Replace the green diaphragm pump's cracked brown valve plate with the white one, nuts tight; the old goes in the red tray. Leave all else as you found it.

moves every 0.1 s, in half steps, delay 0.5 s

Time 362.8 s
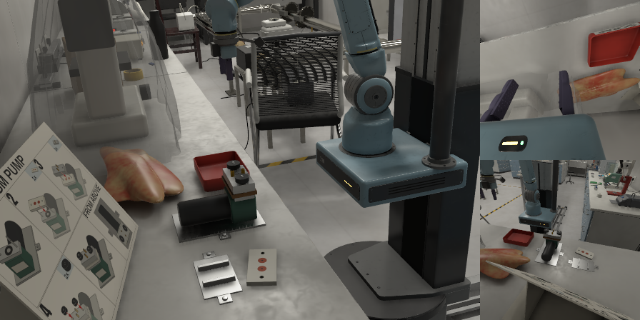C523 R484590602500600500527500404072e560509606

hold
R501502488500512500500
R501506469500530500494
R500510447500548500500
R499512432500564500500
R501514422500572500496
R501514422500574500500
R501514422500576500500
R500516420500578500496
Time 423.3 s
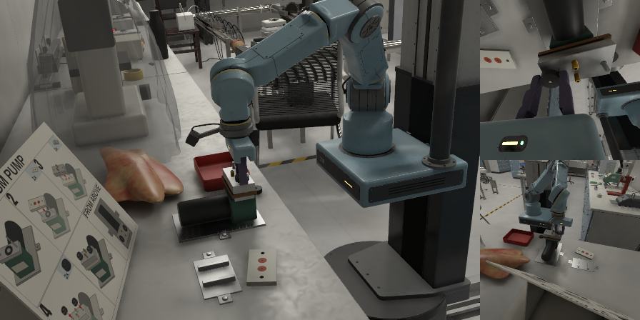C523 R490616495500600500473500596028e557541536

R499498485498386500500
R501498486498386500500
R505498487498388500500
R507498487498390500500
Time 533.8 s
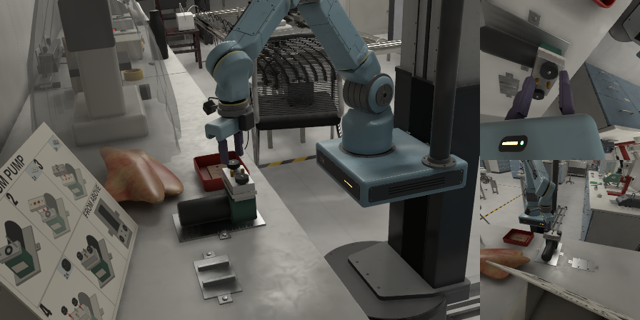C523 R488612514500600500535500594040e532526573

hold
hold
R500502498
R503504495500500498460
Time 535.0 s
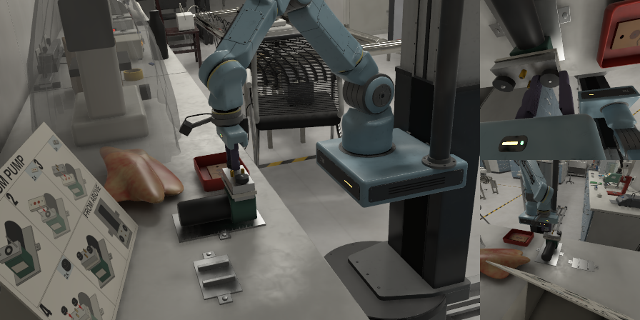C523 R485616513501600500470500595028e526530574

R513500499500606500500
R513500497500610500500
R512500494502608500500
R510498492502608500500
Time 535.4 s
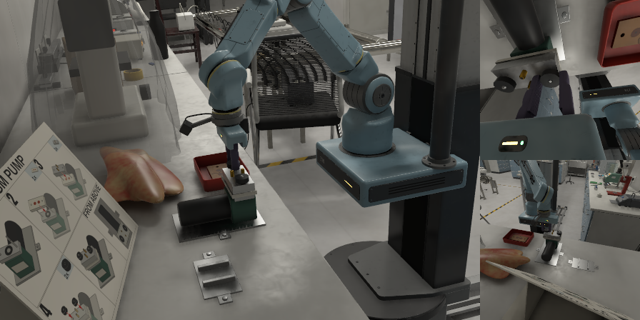C523 R486616513500600500493500600028e527530574

R506498491502608500500
R505498489502608500500
R503498488502610498500
R501498488502610498500e524506466
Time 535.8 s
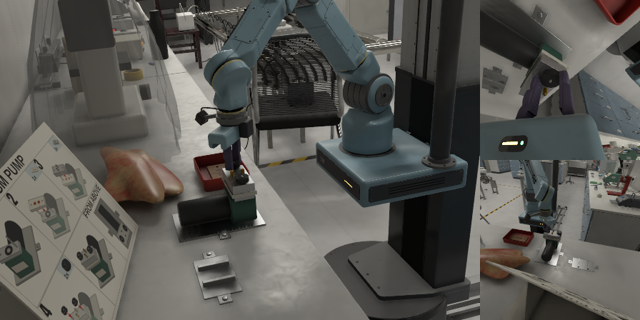C523 R488616512500600499561500579028e533527570

R497498487502614498500e524508465
R494498488502614498500e520510466
R492498490500614498500
R490498491500616498500
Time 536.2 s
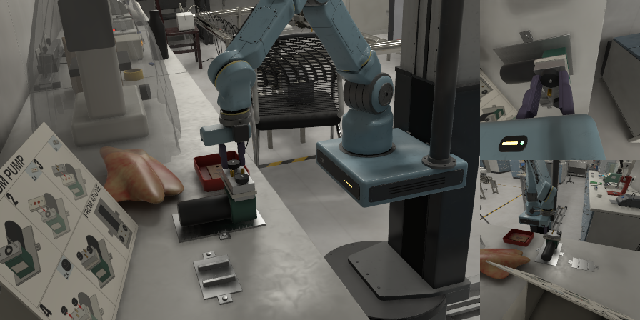C523 R490616510500600499600500510028e538527565

R487498493502614498500
R486498497502614498500
R486498499502614500500
R485498503502614500500
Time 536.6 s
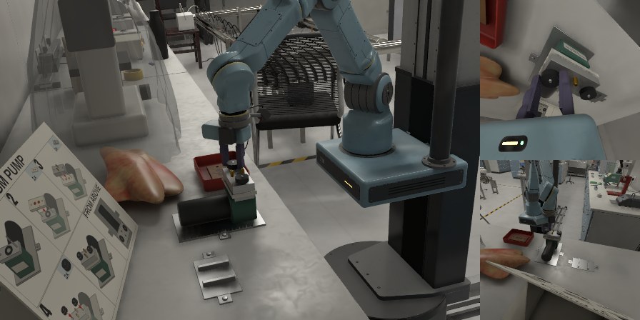C523 R488616507500600500565500424028e543529557

R487500505502612498500
R486500507502612498500e520518468
R488500509502614498500
R491500512502614498500
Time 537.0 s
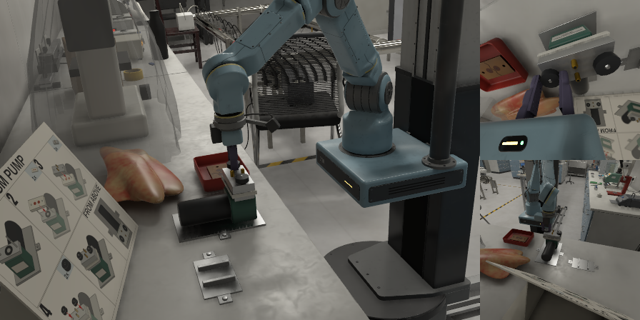C523 R486616506500600500494500400028e546532551

R493500513502614498500
R496500516502614498500
R499500514502614498500
R501500515503614497500
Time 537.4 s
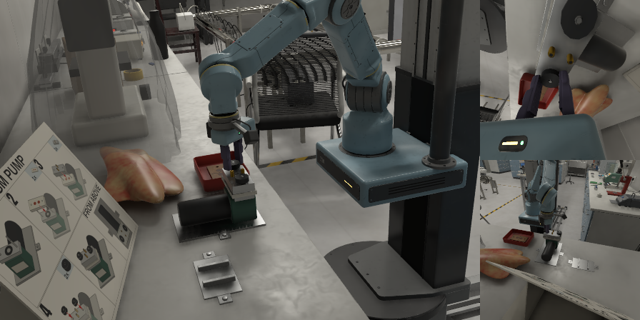C523 R483616508500600499415499447028e550535545

R505500513500614498500e527528463
R508500512500612498500e531532462
R508500510500614498500
R511500507500614498500
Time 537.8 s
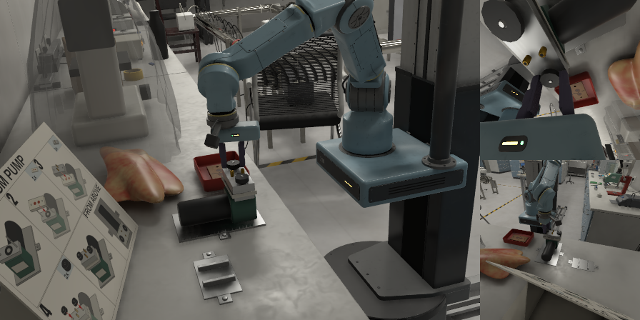C523 R483616511499600500402499520028e555539539

R511500505502614498500
R512500501502614498500
R508498500502586500500
R502498500502540500500
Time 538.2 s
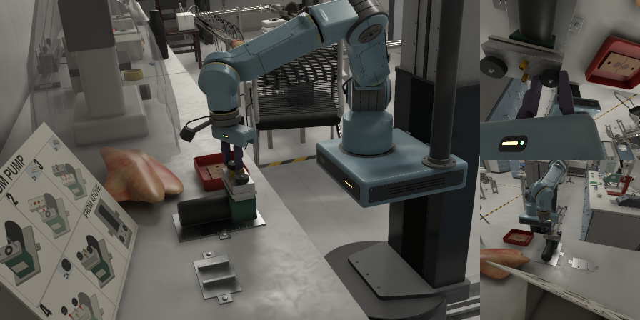C523 R485616513500600500460500592028e562545531

hold
hold
R498498502500500500512
hold
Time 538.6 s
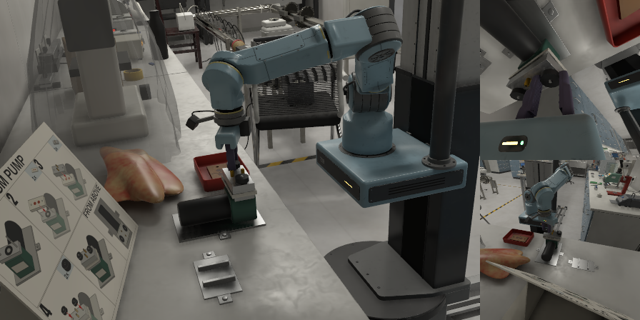C523 R487616513500600499525500597028e568554523

hold
hold
R500500500500494500500
R499490504500474500500e500500500
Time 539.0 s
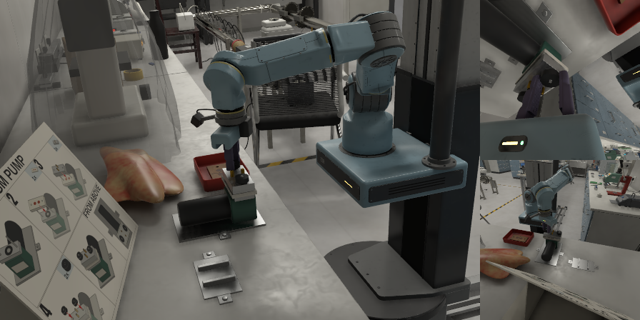C523 R487616513500600499530500595029e568554523

R496482507500450500500e496488507
R491482504500422500500
R485486501500398500500
R485492495500388502500
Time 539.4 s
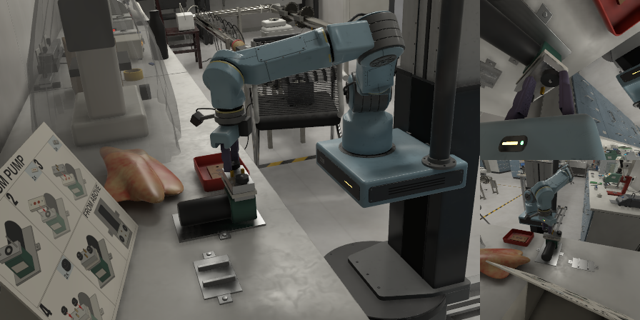C523 R487616514500600500529500596040e568554523

R486498491498386502500
R489500487498388500500
R491498486500388500500
R495498485500386502500
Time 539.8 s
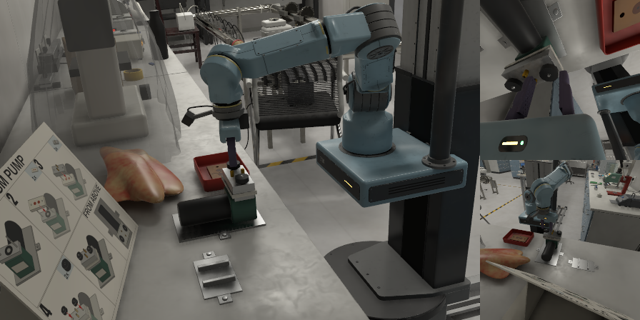C523 R485612514501600500474500597040e565548528

R499500485498386502500
R503500486498386500500
R505498485500386500500
R507500487500388500500
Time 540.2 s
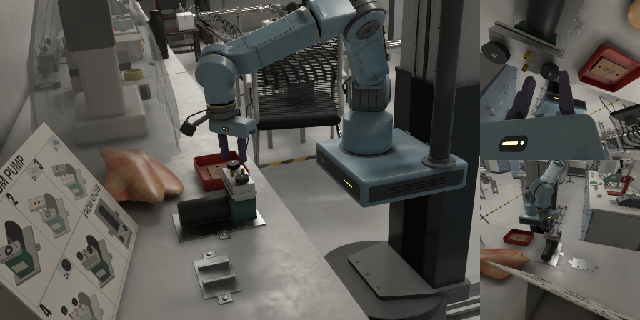C523 R483612512500600500410500544040e558540536

R510500490500388500500e486486524
R512500492498388500500e488486524
R514498493498386500500
R511500496500386502500
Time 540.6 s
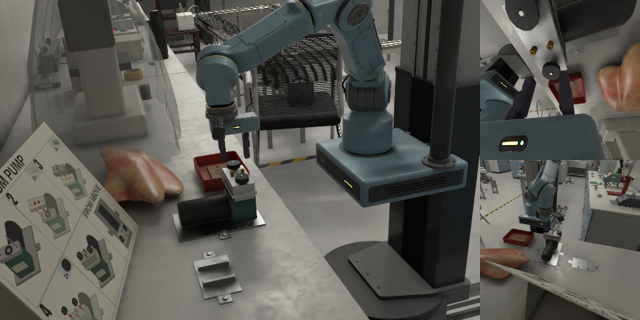C523 R483612508500600500413500450040e553535543

R513500497500386502500
R514500501500388500500
R516498504500388500500
R515500505498386500500
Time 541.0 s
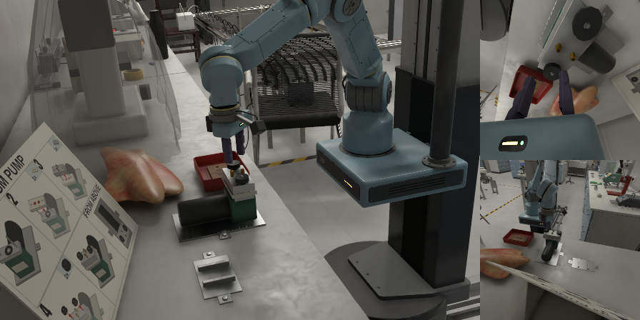C523 R485612507501600500469500405040e549532549

R512500509498388500500
R509500514500388500500
R509500516500386500500
R504502517498386500500
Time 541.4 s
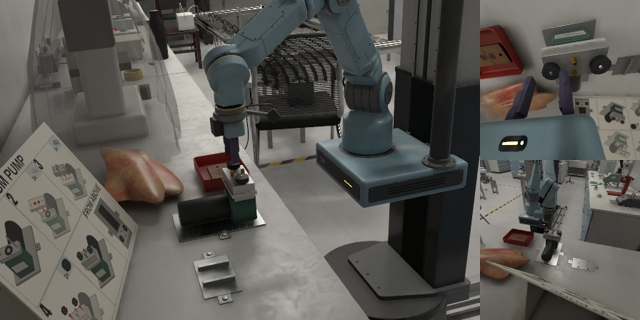C523 R489612507500600500561500421040e546529555

R500508516498386502500e484494525
R496518516500386502500e481500520
R495522515500398500500e475504519
R493516511500440500500
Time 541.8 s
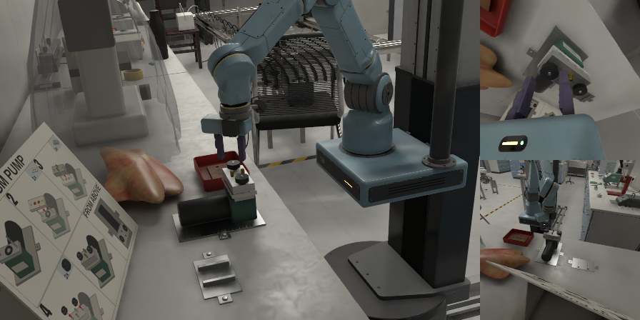C523 R491612510501600500600499494040e542526562

R497506503500480500500
hold
hold
R495502497498500500500
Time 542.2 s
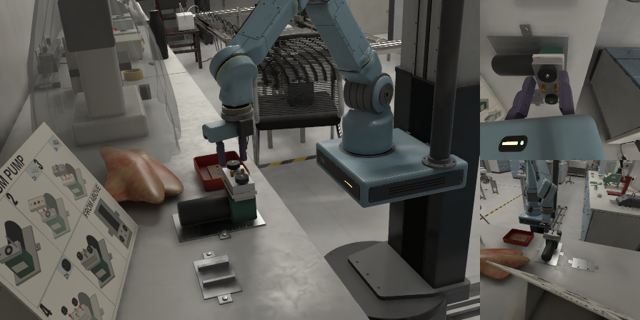C523 R490616513500600500575500566040e538526567

R492504492500498500460
R493502494500498500500
hold
hold
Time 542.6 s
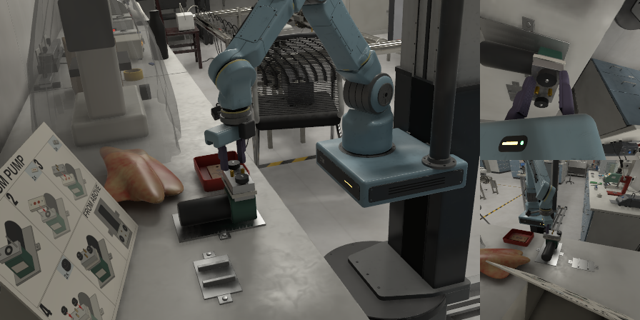C523 R490616513500600500573500568040e537526568

hold
hold
R500500498500508500500
R503500495500546500500
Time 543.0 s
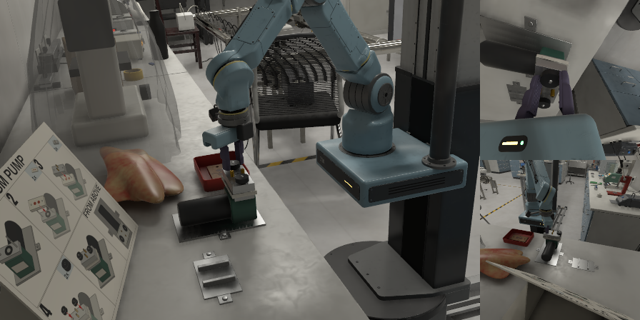C523 R489617512500600500572500569028e536527567

R505500489500588500500
R505500487500608500500
R501500486500612500500
R499500485502612500500
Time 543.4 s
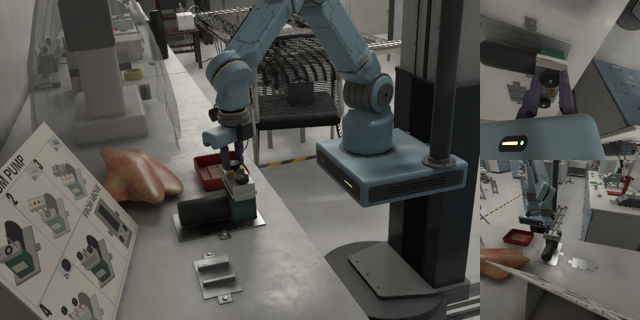C523 R489617512500600500574500568028e536527567

R495500485502612500500
R493500486500612500500e523512464
R491500488500616500500
R488500489502618498500
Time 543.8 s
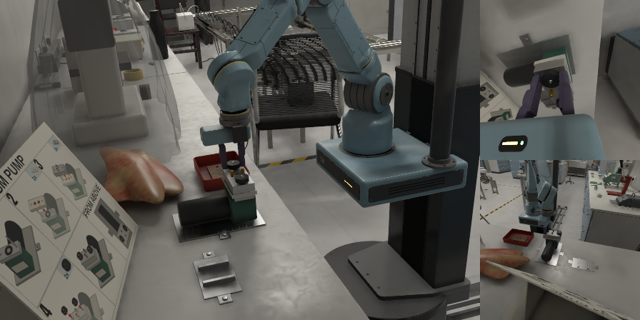C523 R490617510500600500600500501028e540528562

R485500493500618498500
R484500496500618500500
R484500498502616500500
R485500503502618500500
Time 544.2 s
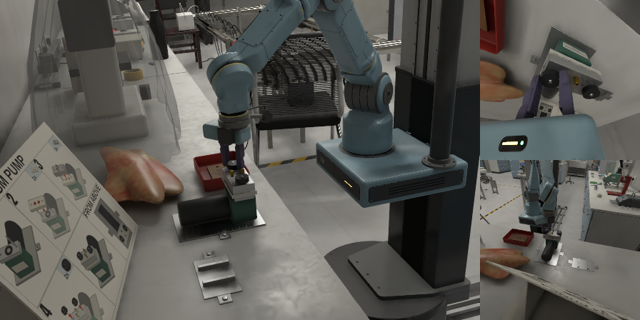C523 R488617507500600500558500419028e545530555

R485500505502618500500e521520464
R488500508502618498500
R490500510502620498500
R491500512502616498500
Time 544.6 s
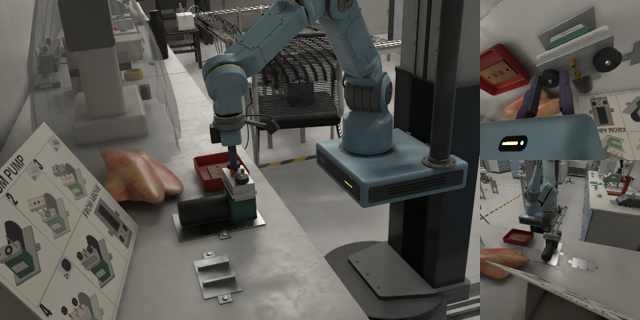C523 R486617506500600500486500401028e548533549

R495500513502616498500
R497500514502618498500
R501500513500620498500e527530461
R503500513500618498500
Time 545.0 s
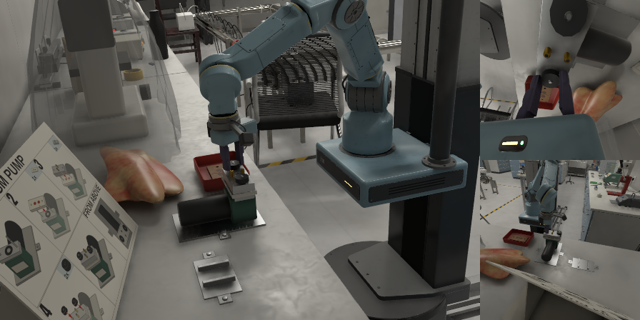C523 R483617508500600500414500449028e552537542

R506500512500616498500
R506500508500606498500
R507500506500590498500
R505500503500570500500
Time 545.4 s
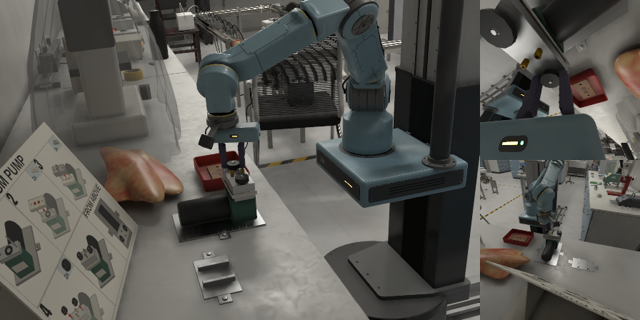C523 R483617511500600500406500533028e558542535

R506500501500552500500
R504500501500532500500
R502500500500516498500
hold
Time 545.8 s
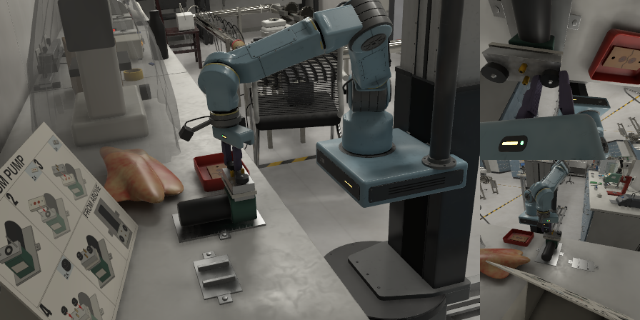C523 R485617513500600500454500589028e563548528

hold
R500500498500504500511
hold
hold
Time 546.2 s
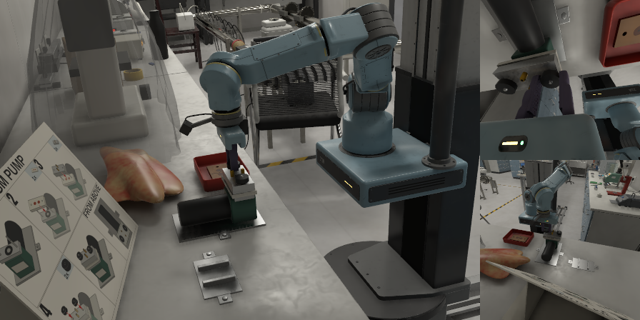C523 R485617513500600500477500597029e565551526

hold
R500498498
R500496502
R499486504
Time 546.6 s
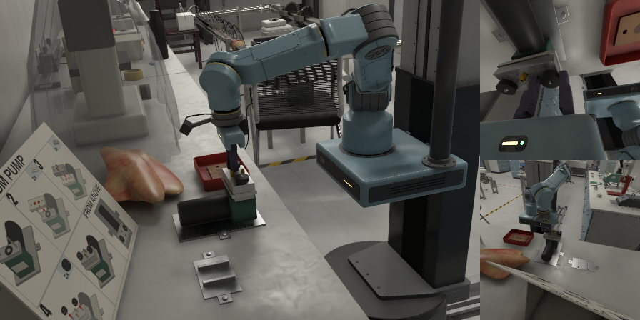C523 R485617513500600500478500598040e565551526

R499470504
R505452507500492500506
R519434517500468500500
R535424528498442500517
R549436544498416500500
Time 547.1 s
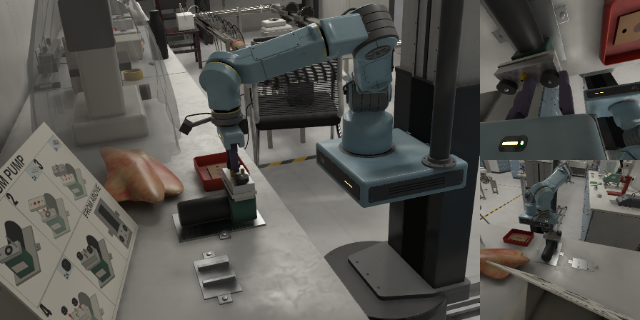C523 R485615514500600500479500598040e565550526

R559454555500400502513
R563462555500394502500
R558466550500402500509
R544474541500422500500
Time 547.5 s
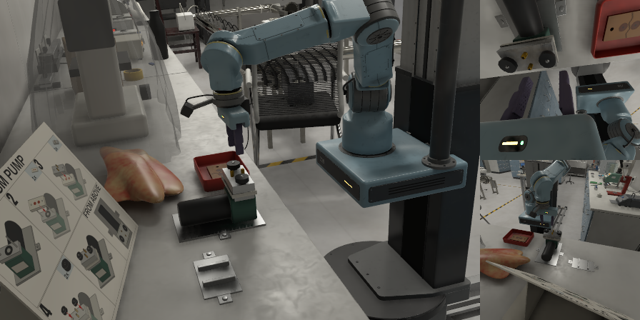C523 R489602517500600500457501590054e568539535

R531482527502448500500
R516492512502474498500
hold
hold
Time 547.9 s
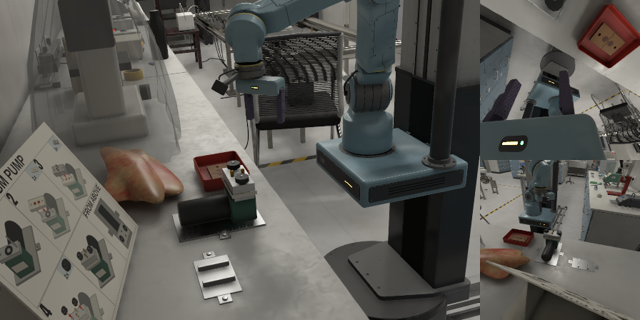C523 R502593529500600499407500536072e576520556

R500500500500500500500
hold
hold
hold
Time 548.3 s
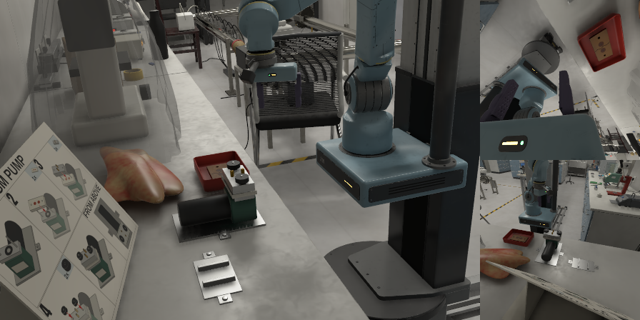C523 R506590532500600500401500513072e577516564

hold
hold
hold
hold
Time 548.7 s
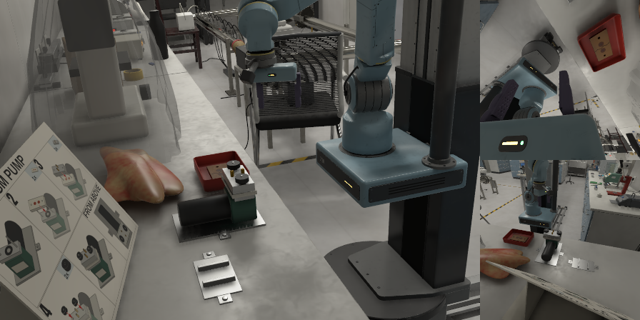C523 R506590532500600500401500513072e577516564

hold
hold
hold
hold
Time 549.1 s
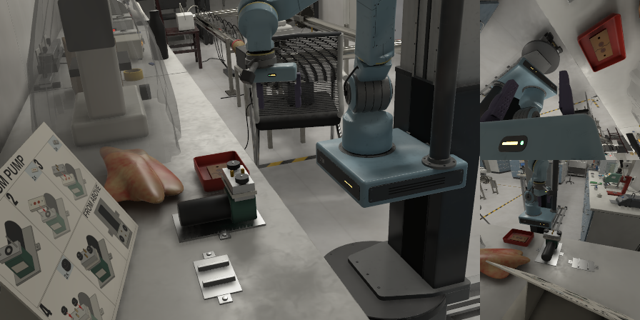C523 R506590532500600500401500513072e577516564

done
